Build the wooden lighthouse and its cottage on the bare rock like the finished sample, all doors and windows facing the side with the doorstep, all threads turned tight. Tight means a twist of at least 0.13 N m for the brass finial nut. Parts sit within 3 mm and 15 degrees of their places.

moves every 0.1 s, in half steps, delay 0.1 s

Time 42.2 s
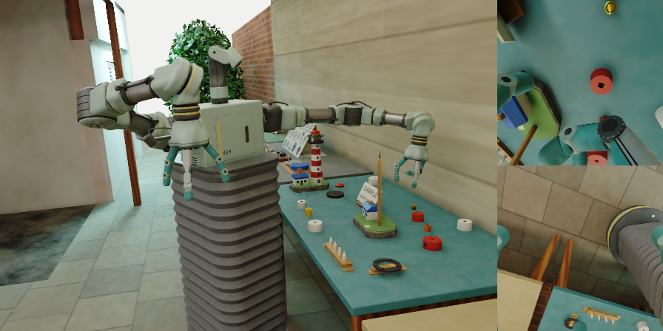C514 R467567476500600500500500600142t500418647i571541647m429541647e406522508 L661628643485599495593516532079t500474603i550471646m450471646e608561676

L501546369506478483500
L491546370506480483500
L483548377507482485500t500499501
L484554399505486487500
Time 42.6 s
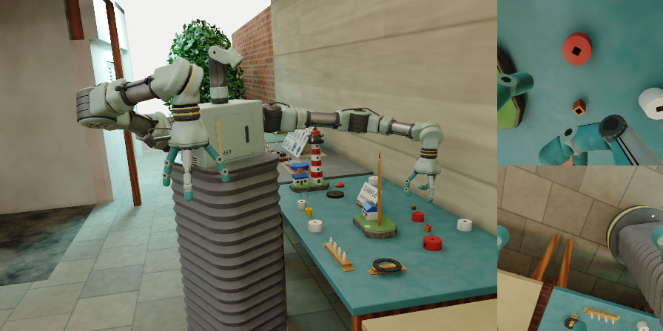C514 R467567476500600500500500600142t500418647i571541647m429541647e405522508 L663637621495600498590505544079t500474603i550471646m450471646e609567662

L487562433503490492500t500499501
L493554467502494496500t500500502
L495534490t500500502
hold
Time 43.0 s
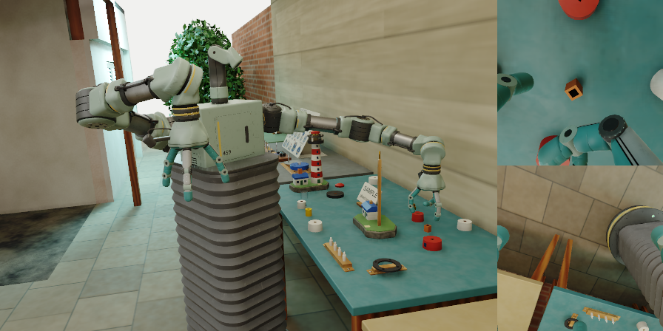C514 R467567476500600500500500600142t500418647i571541647m429541647e405522508 L662648609499600501587500550079t500474606i550471646m450471646e609572653

Lt500500498
hold
Lt500501497
Li484509500m516510500
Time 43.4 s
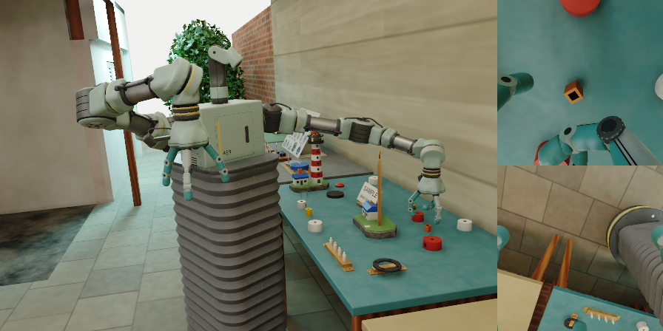C514 R467567476500600500500500600142t500418647i571541647m429541647e405522508 L661648609500600500587500550079t500474603i550471646m450471646e608573653

Li484509501
Li485509500m515509500
Lt500500501i487508500m513507500
Li490506499m510506500
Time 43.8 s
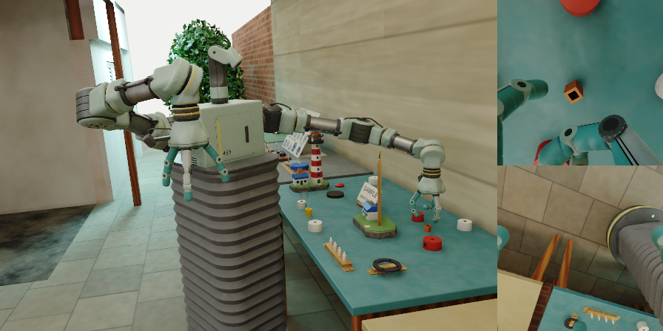C514 R467567476500600500500500600142t500418647i571541647m429541647e405522508 L661648609500600500587500550054t500474603i535480647m465480647e608573653

Lt500499502i493504500m507504500
hold
Lt500499502
Lt500500502
